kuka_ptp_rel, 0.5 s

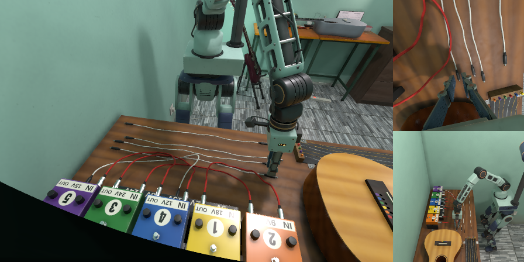R joints -14 49 11 93 -3 34 -59, 532 243 53, 2 14 -99, -99 12 -1, 21. Torso joints 397. Base. Camera 908 25 545, -72 -6 -69, -9 100 1

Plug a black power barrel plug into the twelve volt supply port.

PTP_REL {A1 -0.63, A2 3.36, A3 -0.57, A4 -0.91, A5 -0.08, A6 -3.03, A7 1.13}
GRIP(17.8)
